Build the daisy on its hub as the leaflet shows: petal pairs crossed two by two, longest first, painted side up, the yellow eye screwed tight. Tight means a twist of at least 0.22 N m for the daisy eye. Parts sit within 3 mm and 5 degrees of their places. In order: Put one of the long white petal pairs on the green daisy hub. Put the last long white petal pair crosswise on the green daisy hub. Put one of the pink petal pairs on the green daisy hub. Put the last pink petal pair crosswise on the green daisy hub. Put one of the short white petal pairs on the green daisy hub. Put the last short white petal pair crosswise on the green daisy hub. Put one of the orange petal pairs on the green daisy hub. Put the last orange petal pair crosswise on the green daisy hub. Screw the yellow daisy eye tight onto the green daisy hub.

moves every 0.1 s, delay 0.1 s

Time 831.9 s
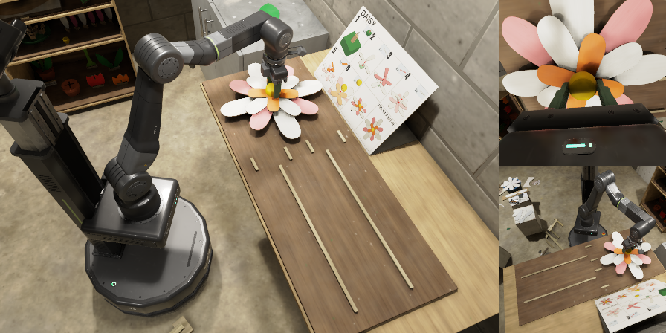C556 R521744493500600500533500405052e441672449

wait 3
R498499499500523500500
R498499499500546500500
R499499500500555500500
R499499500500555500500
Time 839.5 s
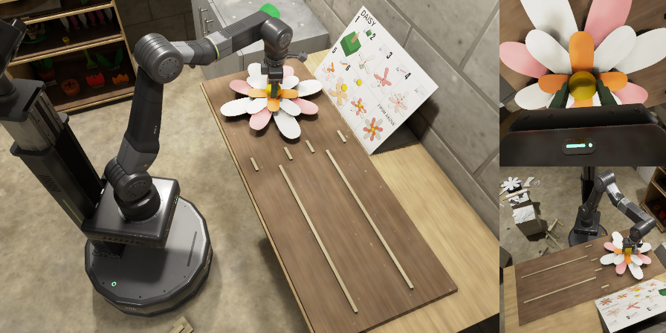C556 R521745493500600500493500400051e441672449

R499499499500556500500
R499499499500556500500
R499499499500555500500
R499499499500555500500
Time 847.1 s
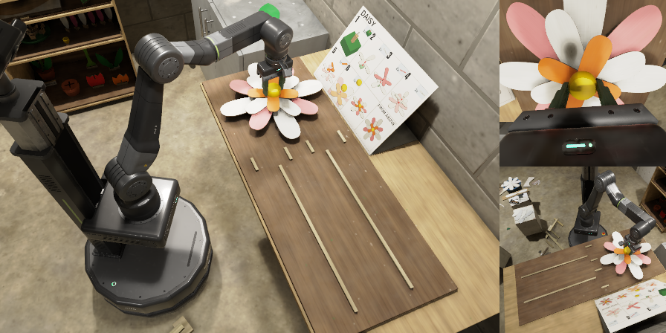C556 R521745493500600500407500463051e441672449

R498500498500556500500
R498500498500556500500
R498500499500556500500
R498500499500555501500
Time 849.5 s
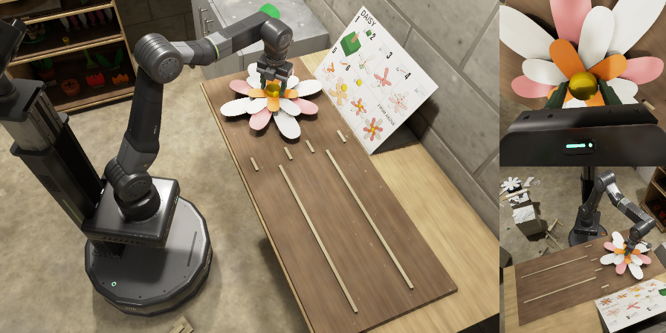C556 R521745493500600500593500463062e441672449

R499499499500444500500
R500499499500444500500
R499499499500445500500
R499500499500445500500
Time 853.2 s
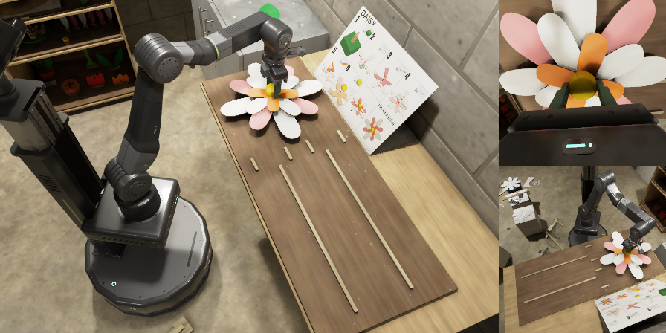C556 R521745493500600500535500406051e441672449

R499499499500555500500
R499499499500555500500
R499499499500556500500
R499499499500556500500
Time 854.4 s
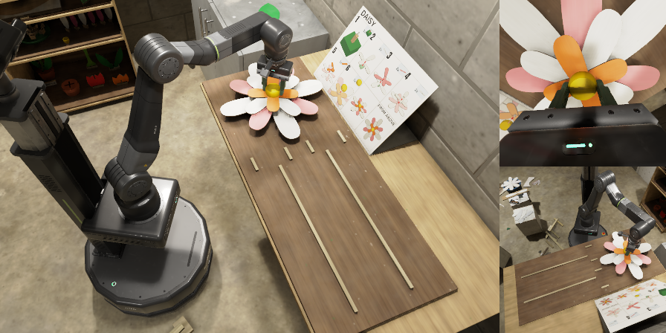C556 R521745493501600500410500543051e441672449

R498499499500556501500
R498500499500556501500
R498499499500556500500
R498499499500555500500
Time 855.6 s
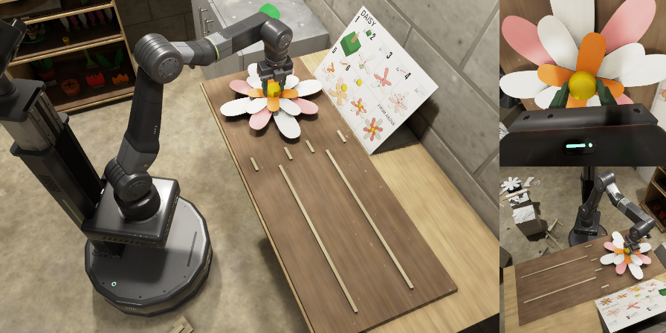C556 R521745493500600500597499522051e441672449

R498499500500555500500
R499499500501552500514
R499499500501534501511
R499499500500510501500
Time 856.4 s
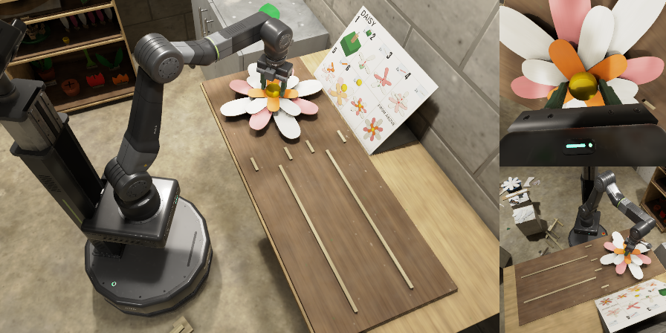C556 R521745493500600500593500463062e441672449

R499499499500447500500
R499499499501447500500
R499499499501447500500
R499499499500447500500
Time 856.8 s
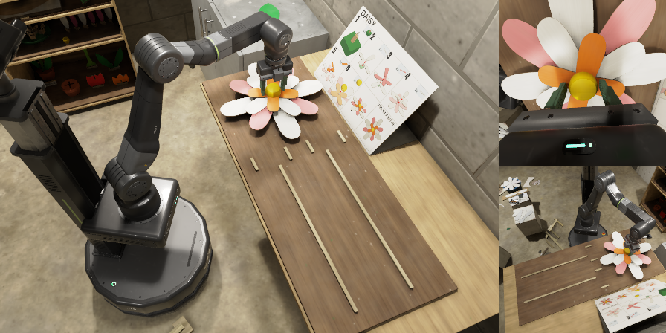C556 R521745493500600500592500539062e441672449

R499499499500447500500
R499500500500447500500
R499499499500447500500
R499499499500447500500
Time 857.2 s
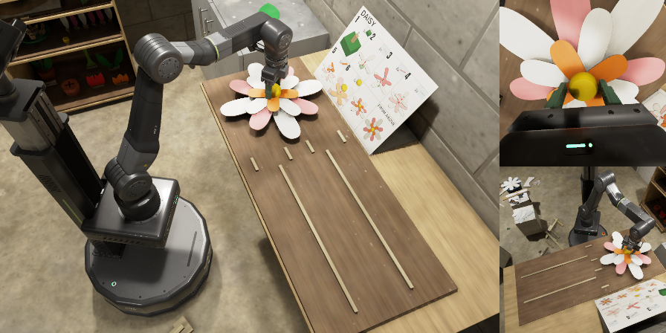C556 R521745493500600500537500593062e441672449

R500499499500447500500
R500499499500447500500
R499499499500447500500
R499499499500450500460
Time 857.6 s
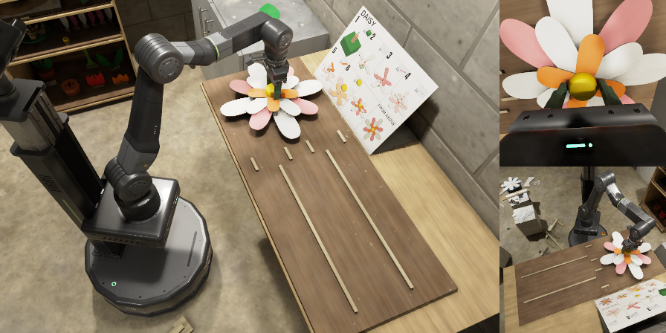C556 R521745493500600500461500592062e441672449

R499499500500468499460
R499499500500488499460
R499499500500498500460
R499499499500500500490
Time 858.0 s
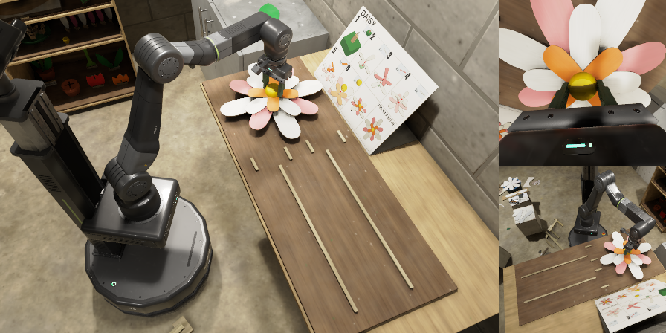C556 R521745493501600500423501563052e441672449

R499499499500500500490
R499499499500500500490
hold
hold
hold
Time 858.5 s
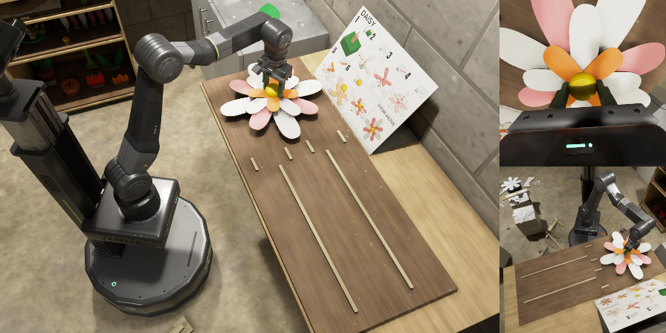C556 R521745493500600500422500563052e441672449

hold
R499499500500522500500
R499499500500544500500
R499499500500553500500
R499499499501554500500
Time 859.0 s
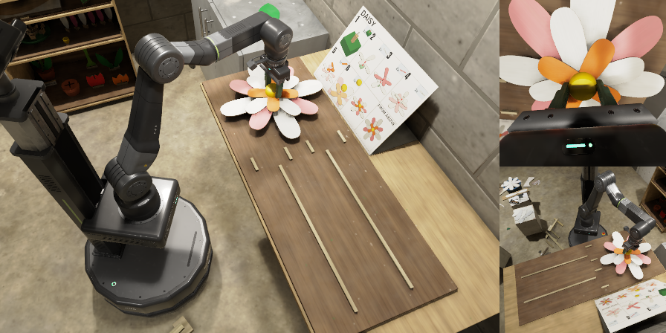C556 R521745493500600500454500589052e441672449

R499499499501554500500
R499499499500553500500
R499499499500553500500
R499499499500554500500
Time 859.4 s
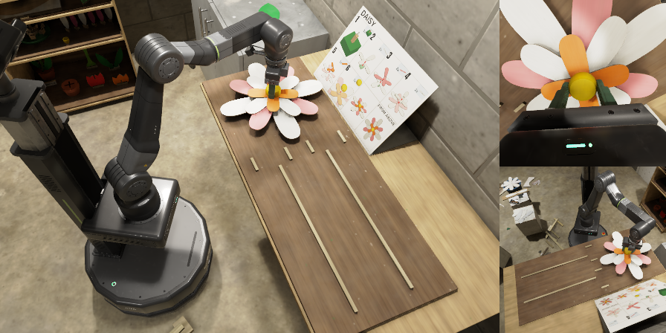C556 R521745493500600500531500595052e441672449

R499499499500554500500
R499499499500552500500
R499499499500543500500
R498499499500534500500
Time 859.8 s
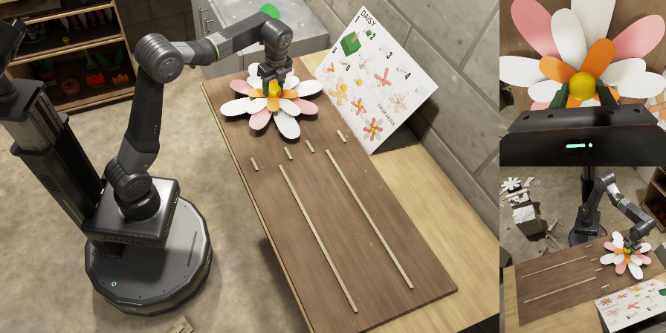C556 R521745493500600500588500547052e441672449

R498499499500529500500
R498499499500528500500
R498499499500529500500
R498499499500527500500
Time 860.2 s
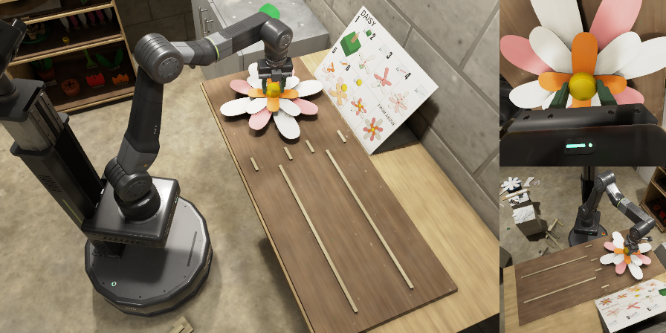C556 R521745493500600500600500505052e441672449

R498499499500517500500
hold
hold
R498500499500501501514
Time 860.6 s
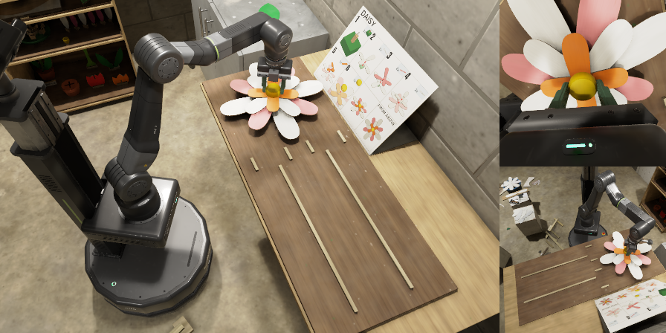C556 R522745493501600500599499486052e441672449

R498500499500501501510
hold
hold
hold
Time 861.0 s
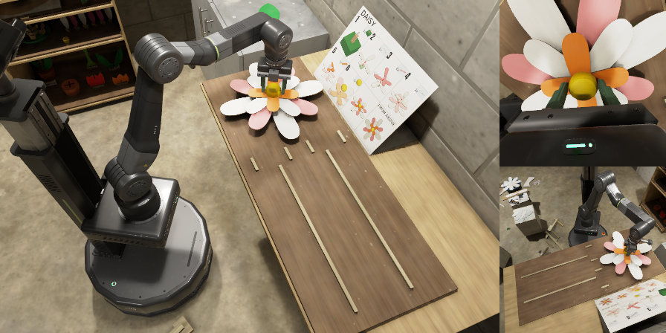C556 R521746493500600500599500485062e441672449

hold
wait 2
R499491499500500499513
R499483499
R497474498500500500500
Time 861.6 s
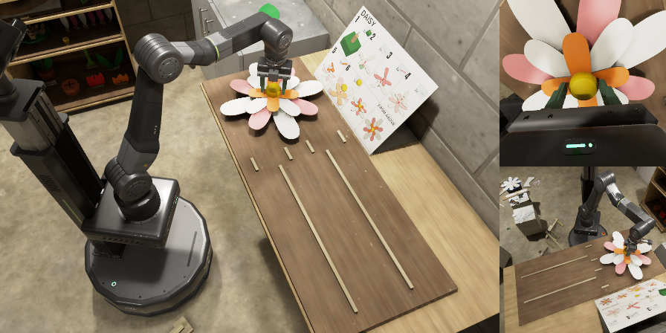C556 R521745493500600500599500485062e440672449

R493468496
R485462492
R477460488
R469463483
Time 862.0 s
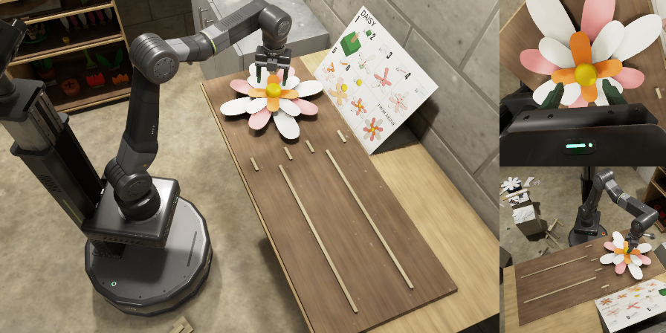C556 R518732491500600500599500485075e437670446

R465469481
R465476481
R469482482
R476489486
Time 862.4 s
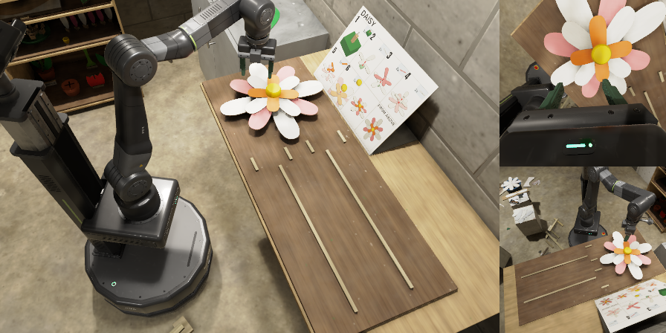C556 R505718484501600500599500485075e425664437

R484493491
R492497495
hold
hold
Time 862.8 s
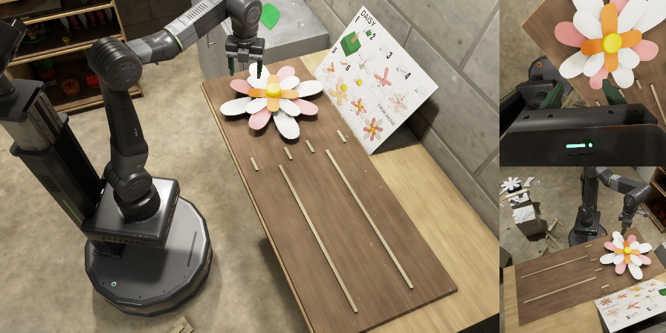C556 R497715480500600500599500485075e418662432

hold
hold
hold
hold
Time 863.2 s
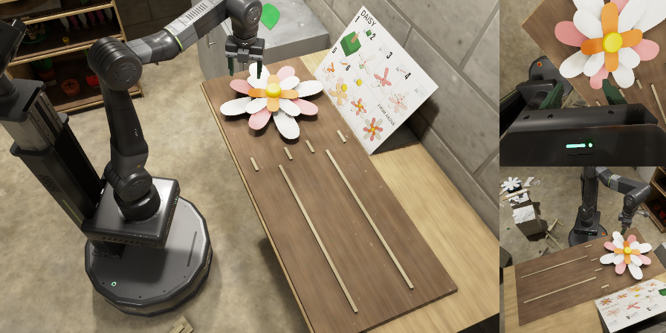C556 R497715480500600500599500485075e418662432

hold
hold
hold
hold
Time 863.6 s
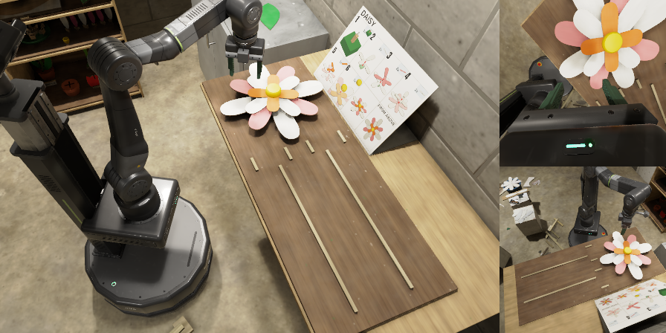C556 R497715480500600500599500485075e418662432

done
